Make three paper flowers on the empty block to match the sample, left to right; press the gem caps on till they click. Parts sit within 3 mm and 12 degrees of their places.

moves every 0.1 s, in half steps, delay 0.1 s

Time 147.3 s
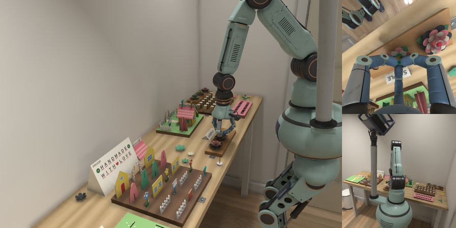C523 R553646516500600500400500495008t500488632i510506632m489506632e583501523

Rt500497500i503502500m497502500
Rt500497499
Rt500497500m498502500
hold
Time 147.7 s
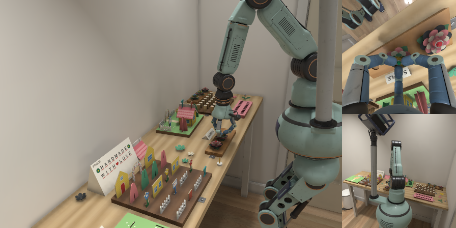C523 R553646516500600500400500495014t500486632i513508632m487507632e583501523

Rt500499501i501500500
Ri501500500
Rt500499500
Rt500499500
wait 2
R500490500
R500480498t500495500i505503500m495503500
R498478488
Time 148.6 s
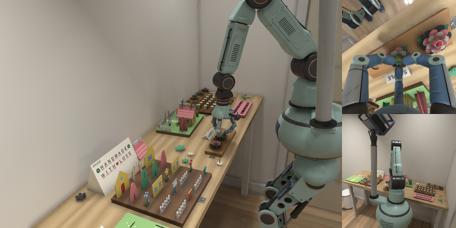C523 R553645516500600500400500496016t500483632i514508632m486508632e584501523

R494480472
R487486449t500498500
R485492427
R482496412
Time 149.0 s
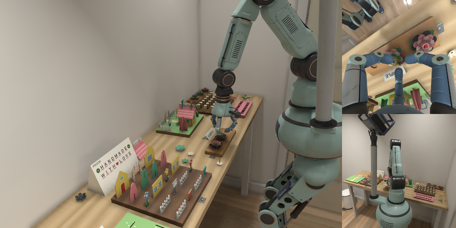C523 R552641510500600500400500496027t500479632i519511632m482510632e586499520

R479500404
R479506402
R479508404
R481508414
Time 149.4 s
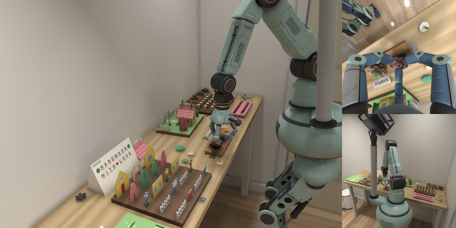C523 R547641487500600501400500496027t500478632i519511632m481510632e584503506

R485510427
R489508447
R494506467
R498504484
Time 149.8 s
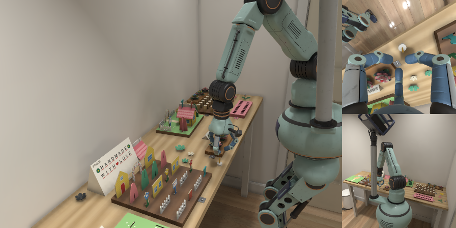C523 R544642474500600501400500496027t500478632i519511632m481510632e582506500

hold
hold
hold
R500510500
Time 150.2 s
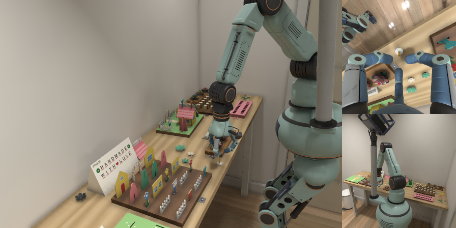C523 R543643472500600500400500495027t500478632i519511632m481510632e582507499

R500524500
R500536500
R500544502
R500540502
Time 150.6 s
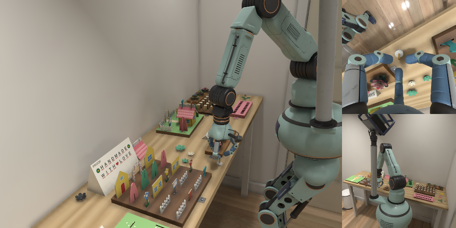C523 R543649472500600500400500496027t500478632i519511632m481510632e578511497

R500530500
R500520500
R500514500t500506500i496498500m504498500
R500510500
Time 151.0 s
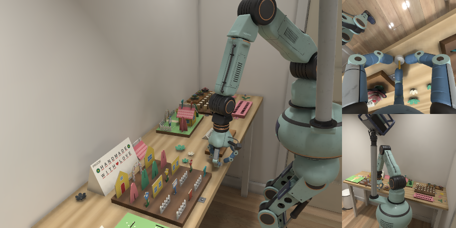C523 R543654472500600500400500495027t500478632i519511632m481510632e576514496

Ri496498500
Rt500504500i496498500m504498500
Ri496498500m504498500
Rt500499500i499500500m501500500
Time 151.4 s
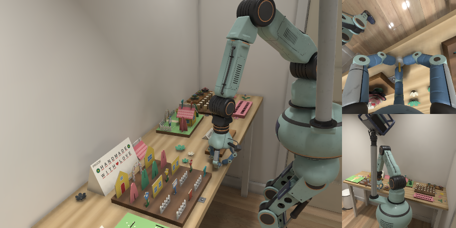C523 R543656472500600500400500495018t500484632i515509633m485508632e575515495

Rt500501499i497498498m503499498
R500500500t500501498i497498497m503498497
R500492500t500503499i496498498m503498498
R500480502500498500500
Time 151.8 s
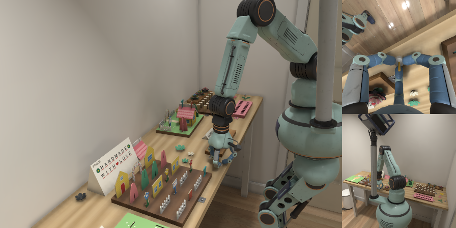C523 R543655472500600500400500495016t500484632i514508632m486508632e575515495

R504468516500492500500
R506460531500486500500t500503498
R509456555500480498500i497497498
R513454573500476498500
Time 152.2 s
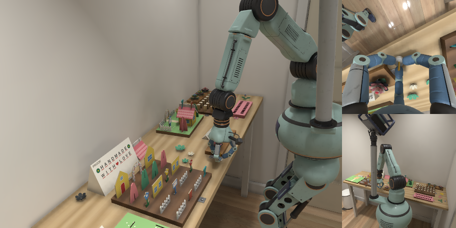C523 R544649475499600500401499490016t500484633i514508633m486508632e579510499

R515458585500474500500
R518464592502472500500
R519470596502472500500
R517478597502472500500
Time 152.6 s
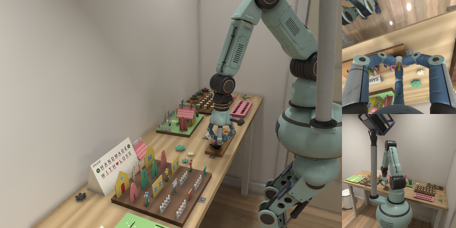C523 R547640493500600499404500471016t500484633i514508633m486508632e585501511

R517486599502472500500
R519496600502472500500
R519510598502470500500
R516522595502472500500
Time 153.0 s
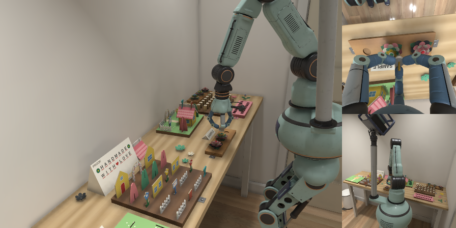C523 R552637517500600499414499449016t500484633i514508633m486508632e590496526

R513532581502476500500
R510536563502478500500
R508530543502484500500
R506522528502490500500
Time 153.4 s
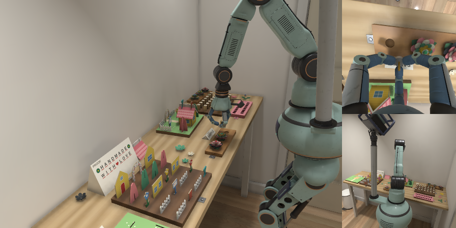C523 R555644533500600499425499434016t500484633i514508633m486508632e586500534

R504512514
R501504504m502497499
hold
hold
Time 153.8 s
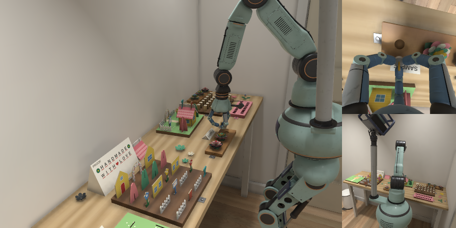C523 R556646536500600500427500432016t500484633i514508633m486508632e585501535

R510502497
R519504493
R527508490
R527512490
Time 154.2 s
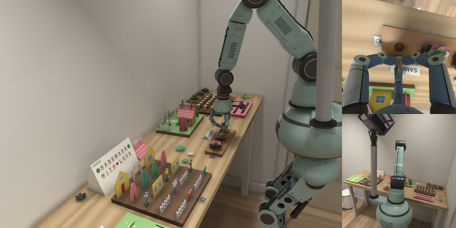C523 R558646535500600500427500432016t500484633i514507633m485507633e585501534

R519516493
R512518496
R506516499
R502512500t500503498m504498498
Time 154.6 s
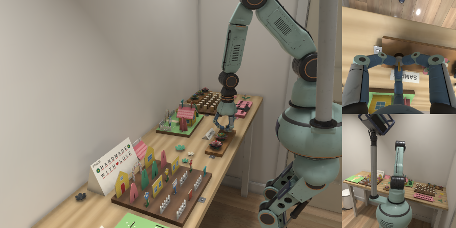C523 R562649534500600500427500432016t500484633i514507633m485507633e583502534

R500510500
R498510500t500502498i498499499m503499498
Rt500501499i499500499m501499499
R500502500t500499500i501501500m499500500
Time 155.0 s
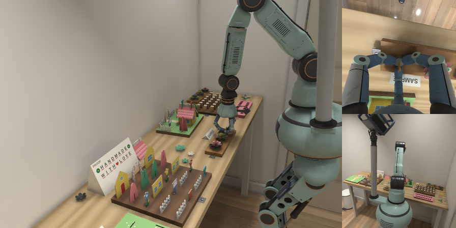C523 R562652534500600500427500432016t500484632i514508633m485507633e581504534

Rt500497500i503501500m497502500
Rt500495500i504502500m496502500
Rm497502500
hold
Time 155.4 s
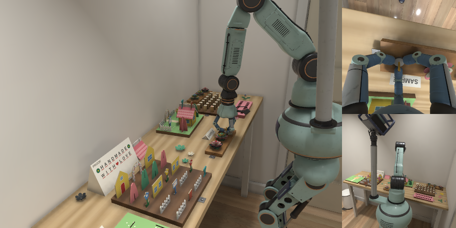C523 R562652534500600500426500432021t500482632i516509633m483508633e581504534

Rm500501500
hold
hold
R500490500
R500478500
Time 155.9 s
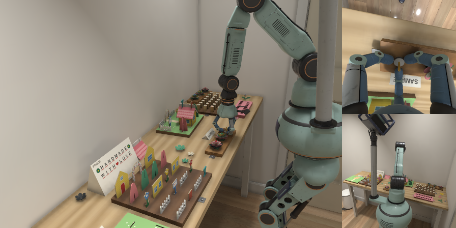C523 R562652534500600500427500432025t500479632i518510633m482510633e581504534

R500464500
R502456504i499500499m501500499
R509462519500498500500t500503499i496498498m504498498
R517474538500496498500t500500501i499500500m501500500
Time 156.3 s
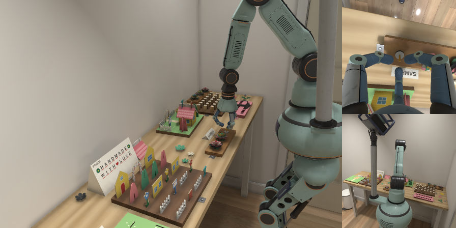C523 R563644535500600500427500432025t500479632i518510632m483510632e587499534

R528482561502494498500t500502500i498499499m503499499
R535486582502492500500t500499501i501501501m499501501
R540490594502492500500t500502499i498499499m502499499
R543494597502492498500t500501500i500500501m499500501
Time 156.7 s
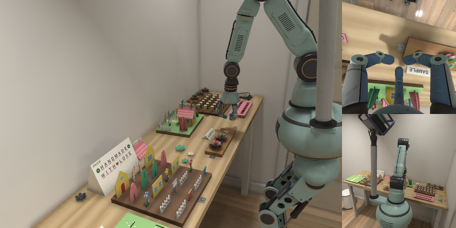C523 R569640549500600500430500428021t500480633i516509632m484509632e594495540

R543496601504492498500
R543498601504492498500
R545500601504492498500
R545500601504490498500
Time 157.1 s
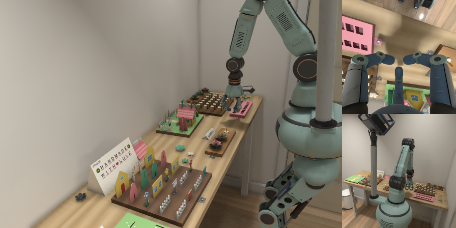C523 R579640570501600501435502424021t500482632i516509633m484509633e600494551

R545502601504490498500
R545504601504492498500
R545506601504492498500
R545506601504492498500
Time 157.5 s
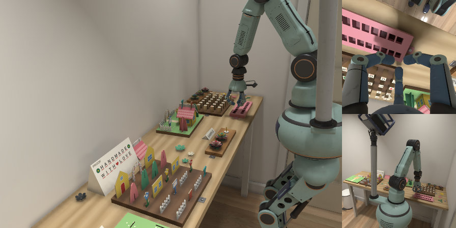C523 R589640592502600503440503420021t500482632i516509633m484509633e605496562

R543506601504492498500
R543506601504490498500
R545508601504490498500
R545508599504492498500
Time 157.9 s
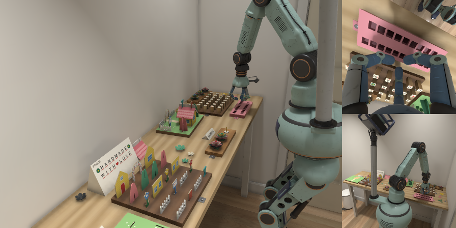C523 R600641617503600505446505416021t500482632i516509633m484509633e612502576

R545508599504492498500
R543508599504492498500
R543510599502492498500
R543508595502492498500
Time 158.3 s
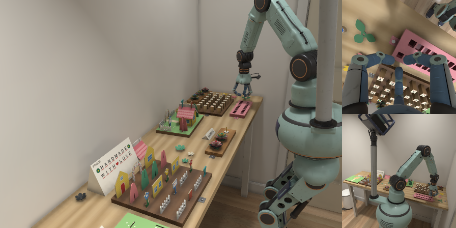C523 R608643636503600506451507413021t500482632i516509633m484509633e616507584

R540508588504492499500
R534506576504494499500
R523504555502496498500
R515502536502496498500
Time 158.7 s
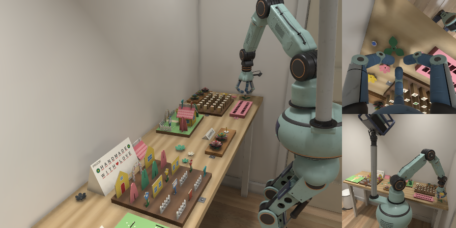C523 R617645654504600507456508411021t500482632i516509633m484509633e621515593

R508500517502498500500
hold
R500500500
hold
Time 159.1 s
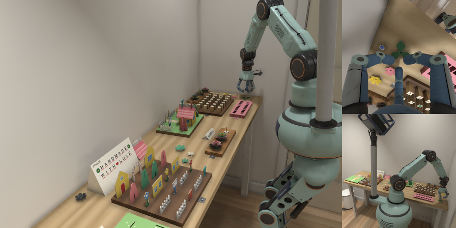C523 R618645657504600508457508410021t500482632i516509633m484509633e623517595

hold
hold
R500510498
R500522498
R500534500
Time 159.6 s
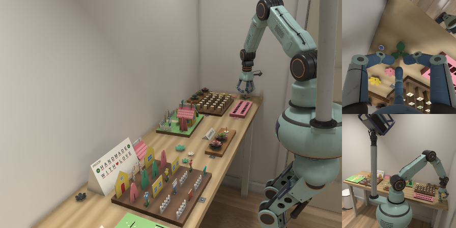C523 R618646657504600508457509410021t500482632i516509633m484509633e623517596

R500542500
R500538500
R500528500
R500518500
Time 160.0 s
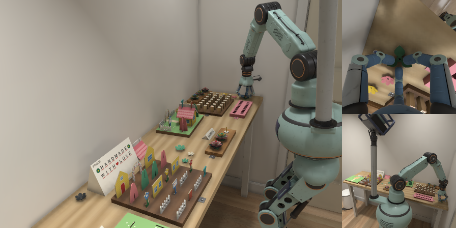C523 R618654657504600507457508410021t500482632i516509633m484509633e622522599

R500514500t500505500i496498500m505498500
R500508500
R500504500i496497500m505497500
Rt500504500i495497500m505497500
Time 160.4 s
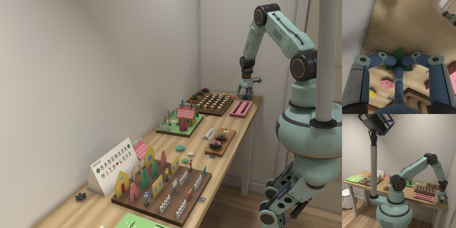C523 R618657657504600508457509410014t500486632i514508633m487508633e622525600

Rt500504500
Rt500499500i494498499m506497499
Ri494497498m507497498
Ri493497498m507497498
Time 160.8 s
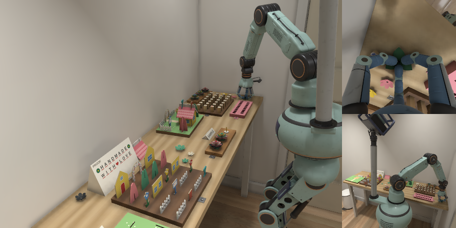C523 R618656657504600508457509410012t500486633i513506634m488506634e622524600

Rm507497498
Rt500501499i497500498m503500498
Rt500503498i494499496m506498496
hold
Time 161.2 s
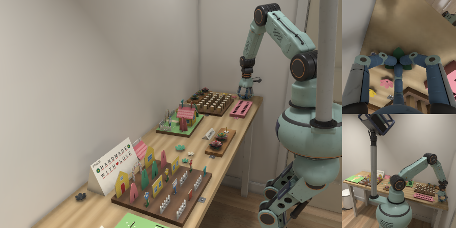C523 R618656657504600508457509410009t500486632i511505633m490504634e622524600

Rt500502499
hold
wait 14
R500494500
R500482498
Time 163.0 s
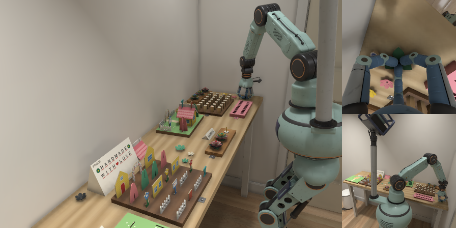C523 R618656657504600508457509410007t500489631i511504633m490504633e622524600

R494470487500498500500
R486462470500496500500
R475464447498494500500
R464468428496490501500
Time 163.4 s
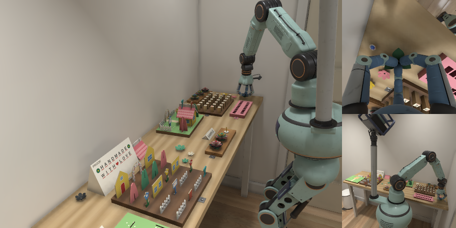C523 R616650652504600508458509409006t500489631i511504633m490504633e621519596

R459474415496490501500
R456478409498490500500
R455482405498488500500
R455484405496488501500
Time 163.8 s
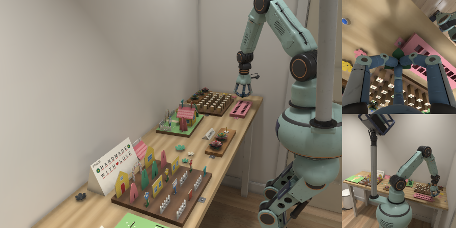C523 R607644633503600507466507406006t500489631i511504633m490503633e616509586

R453488405496490501500
R453490405496490501500
R455490405496488501500
R455490405496488501500
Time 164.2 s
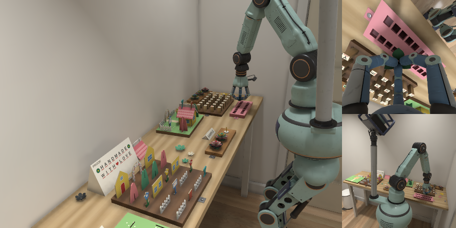C523 R597641613503600505474506404006t500489631i511504633m490503633e611502575

R454492407498490500500
R453494405498490500500
R453496403496488501500
R455496405496488501500
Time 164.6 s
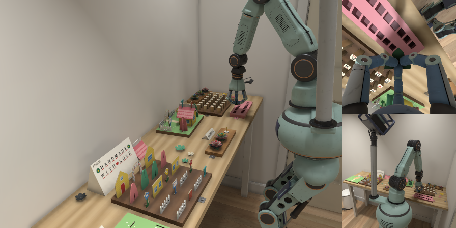C523 R587640592502600504482505402006t500489631i511504633m490503633e606497563

R456496407496490501500
R453498405496490502500
R453500403496490502500
R453500403496488501500
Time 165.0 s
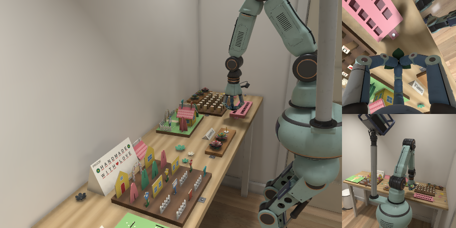C523 R577639571501600503490503401006t500489631i511504633m490503633e601495553

R453500405496488501500
R455500405496490502500
R455502405496490502500
R456504407496490501500
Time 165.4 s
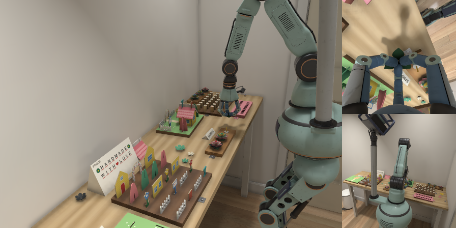C523 R567639550501600502498502400006t500489631i511504633m490503633e596494542

R459504415496490501500
R462504428498492500500
R473504449498494500500
R483502466
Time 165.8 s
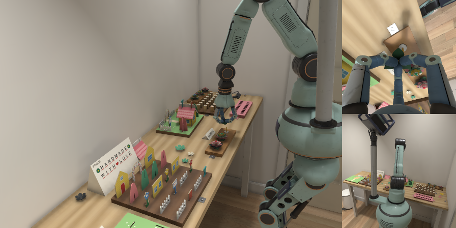C523 R558640532501600501506501400006t500489631i511504633m490503633e590496532

R492500483498498502500
hold
R500500500498500500500
hold
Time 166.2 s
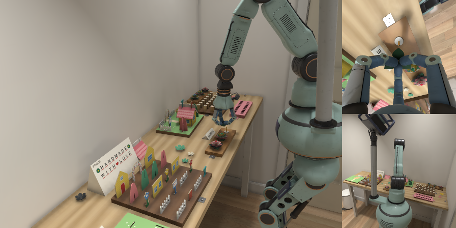C523 R557640530500600500507500400006t500489631i511504633m490503633e590496531

hold
R502502514
R506504531
R511508555
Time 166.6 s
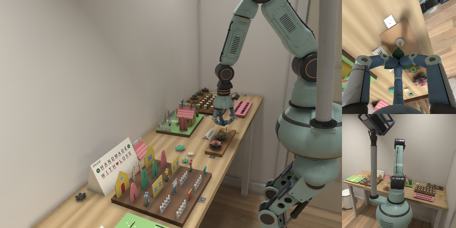C523 R557640532500600500506500400006t500489631i511504633m490503633e590497531

R516516575
R518528588
R518536594
R517542587502500500500
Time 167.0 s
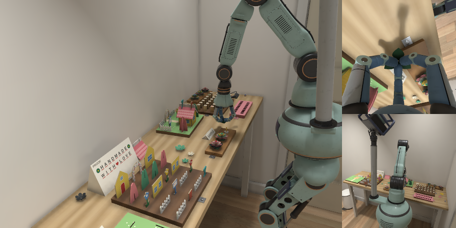C523 R560645548500600499506499400006t500489631i511504633m490503633e589499540

R514542575
R509534553
R506524531
R504512514
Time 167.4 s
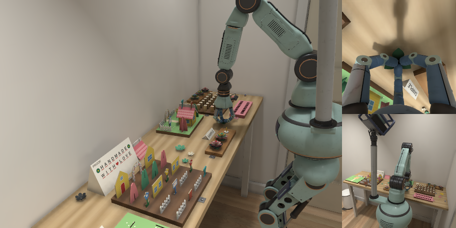C523 R563653562500600499506499400006t500489631i511504633m490503633e585506552

hold
R500500502
hold
R500502500
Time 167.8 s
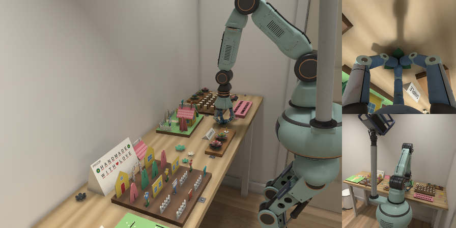C523 R564654564500600500506500400006t500489631i511504633m490503633e584507553

R500506498
R500510500
R500512500
R500510500i495499497
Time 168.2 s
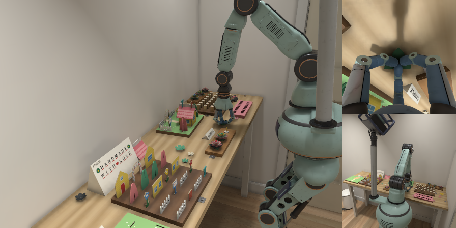C523 R564655564500600500506500400006t500489631i511504633m490503633e583508554

R500506500t500498501i497501498m502501498
R500504500t500495501i502503499m497504498
Rt500493502i505505500m494505500
Rm494505500
